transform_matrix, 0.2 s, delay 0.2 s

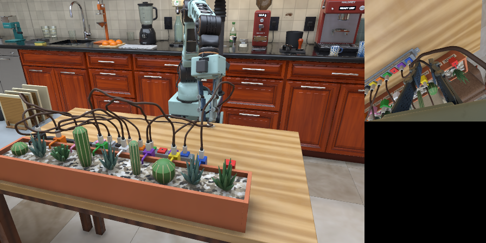R 633 220 168, 40 8 -91, 26 94 20, 23. Base. Camera 1403 370 508, -87 -26 -42, -28 96 -2
matrix: -0.879 0.263 0.398 0.633 0.318 0.945 0.078 0.220 -0.356 0.195 -0.914 0.168; gripper: 0.023
base: 0.000 0.000 0.000

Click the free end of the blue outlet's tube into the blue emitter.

matrix: -0.815 0.541 0.206 0.572 0.579 0.777 0.249 0.201 -0.025 0.322 -0.946 0.153; gripper: 0.022
base: 0.000 0.000 -0.001
